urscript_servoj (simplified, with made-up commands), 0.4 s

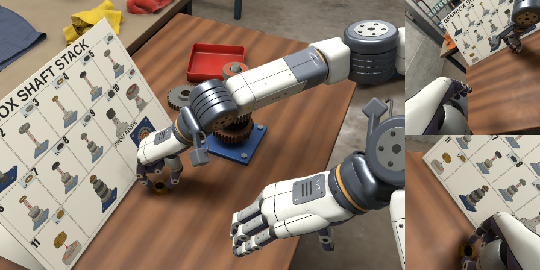R joints 80 12 -86 47 -120 53 -144, 776 -87 758, 0 -1 -100, 99 11 0, 13, tips 15 28 123, 16 68 124, 6 43 72, -10 40 63, -22 39 58. L joints 76 36 -58 115 52 -102 63, 543 121 929, 0 0 -100, -100 0 0, 96, tips 15 12 123, 21 -106 124, 4 -106 125, -13 -107 122, -28 -104 102. Torso joints 546. Base. Camera 600 469 1435, 11 -72 -69, -99 -16 0
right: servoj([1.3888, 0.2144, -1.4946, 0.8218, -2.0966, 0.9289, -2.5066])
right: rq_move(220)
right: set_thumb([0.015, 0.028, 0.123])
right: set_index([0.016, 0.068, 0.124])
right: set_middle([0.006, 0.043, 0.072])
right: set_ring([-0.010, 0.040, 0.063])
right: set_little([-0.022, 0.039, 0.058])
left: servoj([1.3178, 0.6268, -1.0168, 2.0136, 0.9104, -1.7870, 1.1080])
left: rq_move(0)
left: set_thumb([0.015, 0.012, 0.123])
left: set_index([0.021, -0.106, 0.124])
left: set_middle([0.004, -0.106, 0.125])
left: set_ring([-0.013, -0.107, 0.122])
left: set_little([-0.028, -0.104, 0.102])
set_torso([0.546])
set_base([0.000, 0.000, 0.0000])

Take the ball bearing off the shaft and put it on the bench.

right: servoj([1.4077, 0.2222, -1.4900, 0.8392, -2.0875, 0.9509, -2.5076])
right: rq_move(187)
right: set_thumb([0.014, 0.018, 0.125])
right: set_index([0.015, 0.075, 0.125])
right: set_middle([0.006, 0.043, 0.073])
right: set_ring([-0.010, 0.039, 0.065])
right: set_little([-0.021, 0.039, 0.059])
